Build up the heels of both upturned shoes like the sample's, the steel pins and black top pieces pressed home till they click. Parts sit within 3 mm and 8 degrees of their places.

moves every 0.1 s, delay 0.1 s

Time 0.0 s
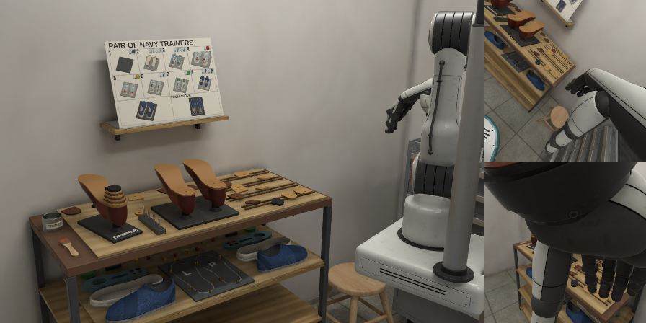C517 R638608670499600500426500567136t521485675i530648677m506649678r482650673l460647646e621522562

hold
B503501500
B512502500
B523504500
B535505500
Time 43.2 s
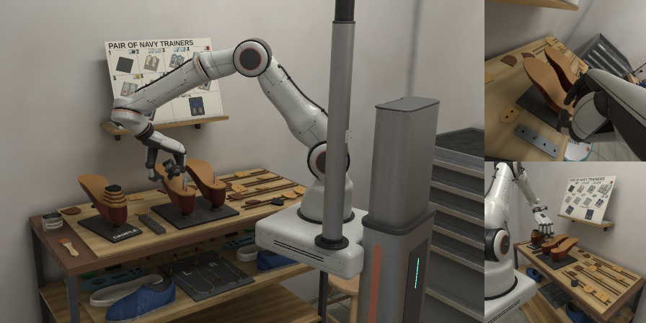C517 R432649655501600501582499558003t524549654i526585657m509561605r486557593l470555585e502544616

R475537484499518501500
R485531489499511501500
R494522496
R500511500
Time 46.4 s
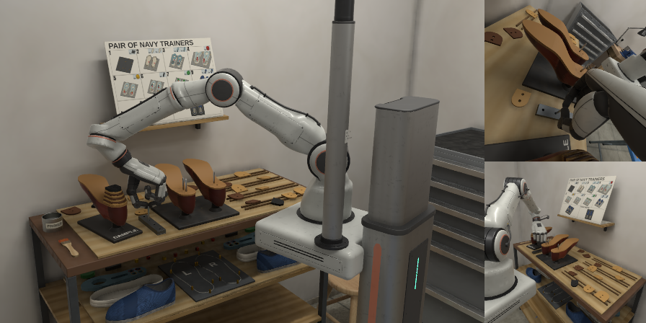C517 R421667647500600500594500533000t524555655i526575657m509563594r486559584l469558576e486563618

R521468489
R531465486t502511495i502490495m500500497r500501498l501501498
R539466486
R543468490
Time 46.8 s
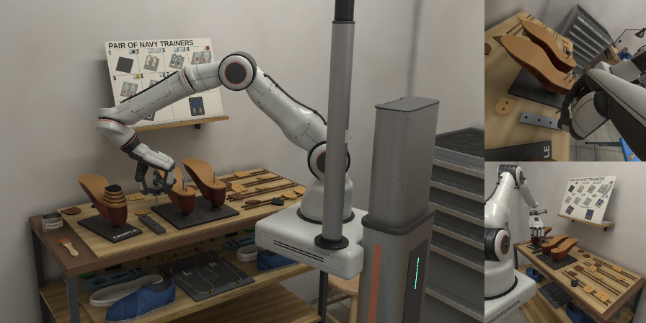C517 R433652642498600501594501533000t524555655i527575657m509563590r486560581l469559574e499546615

R545470496i502490494m500501499r500501498l500500499
R546473504
R546476514
R544480524
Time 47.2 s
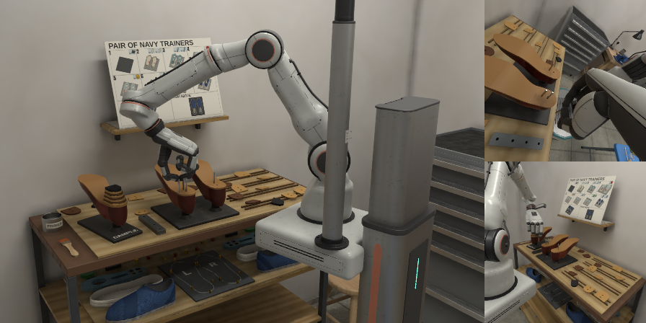C517 R452640643498600501594502533000t524555655i527575657m509564589r486561579l469559573e517533613

R541485532
R537490538500501498500
R534496543
R530502542
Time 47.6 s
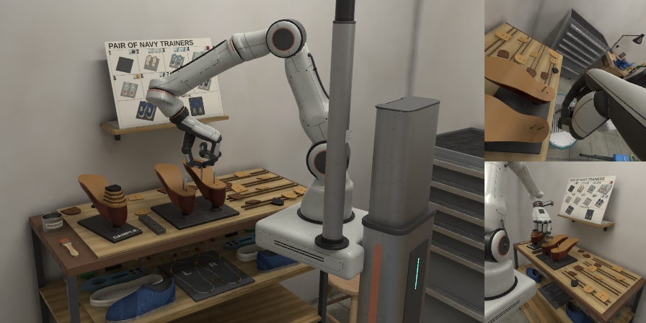C517 R468636659498600500595502533000t524555655i527575657m509564589r486561579l469559573e530528616

R526510537
R519514528
R511515516
R504512505
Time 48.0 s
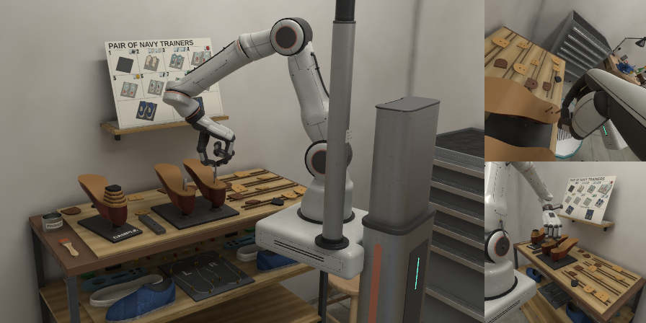C517 R476640670499600499595501533000t524555655i527575657m509564589r486561579l469559573e531527619

hold
R501501500
hold
hold
R501502500
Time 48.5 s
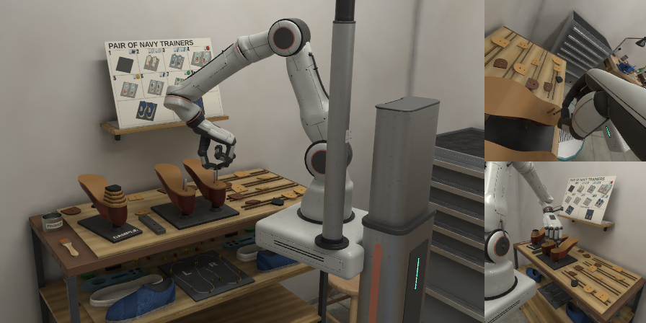C517 R477642671500600500595500532000t524555655i527575657m509564589r486561579l469559573e530528620

R500505500
R500506500
R501505501
R502503500
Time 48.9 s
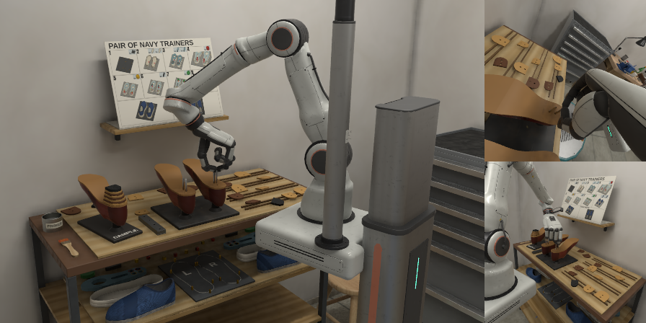C517 R476645671500600500595500532000t524555655i527575657m509564589r486561579l469559573e529528620

R503502500
R503501500
R502501500
R501502499
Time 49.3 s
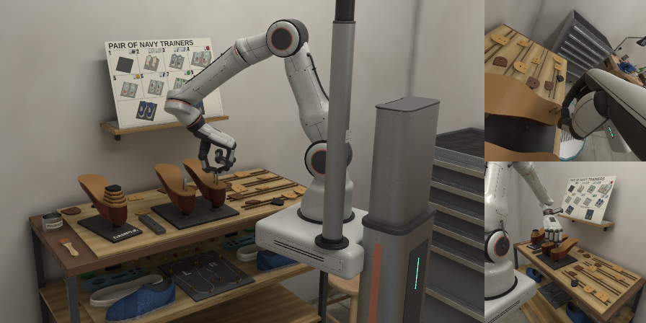C517 R477646671500600500595500532000t524555655i527575657m509564589r486561579l469559573e529528620

R501502500
R500502500
R500502500
hold
